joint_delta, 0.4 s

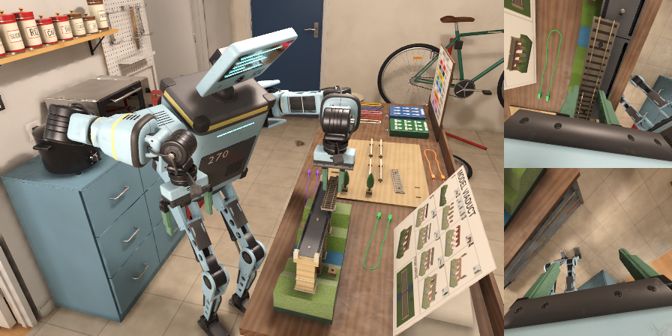R joints 8 122 26 116 119 -81 36, 411 -369 216, 0 0 -100, 0 -100 0, 110. L joints 129 10 -87 69 99 -99 -1, 565 32 203, 1 1 -100, -88 -48 -1, 33. Torso joints 406. Base. Camera 1114 -751 788, -67 57 -48, 67 74 -5

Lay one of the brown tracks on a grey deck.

L498507501516500502508467 B500500500
